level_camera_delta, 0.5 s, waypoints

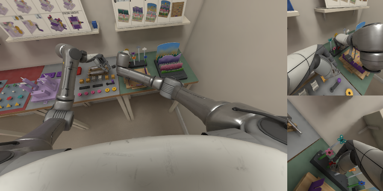R -129 555 650, 19 92 34, -26 -29 92, 3, tips 16 36 135, 17 65 136, 7 47 80, -11 44 71. L -248 482 494, 49 85 -20, -23 -9 -97, 3, tips 16 -36 135, 17 -64 135, 7 -47 81, -11 -44 72. Base. Camera 620, 0 86 50, 100 0 0

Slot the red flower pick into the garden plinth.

R500502500500500500497t501507500i500494500m500500499r500499500 L500500500500500500501t499500500i500499500m500500500r500500500 B500500500
